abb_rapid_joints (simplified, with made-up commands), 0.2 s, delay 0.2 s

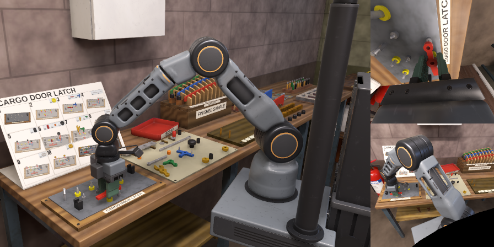R joints -30 37 96 0 47 135, 481 243 46, 0 0 -100, -97 26 0, 23. Torso joints 510. Base. Camera -83 941 562, 40 -86 -33, -90 -43 3
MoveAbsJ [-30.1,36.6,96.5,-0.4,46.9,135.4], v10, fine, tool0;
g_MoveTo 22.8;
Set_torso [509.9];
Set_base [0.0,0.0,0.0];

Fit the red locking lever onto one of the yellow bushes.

MoveAbsJ [-30.1,38.3,96.7,-0.4,44.9,135.4], v40, fine, tool0;
g_MoveTo 0.4;
